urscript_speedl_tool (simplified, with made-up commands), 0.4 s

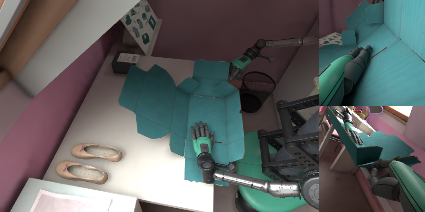R 379 806 806, -31 91 -26, -74 -40 -54, 0, tips 33 78 95, 29 112 120, 5 40 64, -10 38 59, -22 38 54. L 186 892 465, 0 90 43, -5 43 -90, 29, tips 54 -104 74, 26 -143 97, 4 -153 102, -18 -144 98, -40 -125 83. Base. Camera 1539, -1 78 62, 100 2 0

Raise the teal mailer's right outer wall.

right: speedl(in_tool([-0.011, 0.072, -0.166, 0.17, 0.11, -0.32]), a=5)
right: rq_move(255)
right: set_thumb([0.000, 0.000, 0.000])
right: set_index([0.000, -0.006, 0.004])
right: set_middle([0.000, 0.000, 0.000])
right: set_ring([0.000, 0.000, 0.000])
right: set_little([0.000, 0.000, 0.000])
left: speedl(in_tool([0.000, 0.000, 0.000, 0.00, 0.00, 0.00]), a=5)
left: rq_move(220)
left: set_thumb([-0.007, -0.003, 0.000])
left: set_index([0.000, 0.000, 0.000])
left: set_middle([0.000, 0.000, 0.000])
left: set_ring([0.000, 0.001, -0.003])
left: set_little([0.000, 0.000, 0.000])
set_base([0.000, 0.000, 0.000])
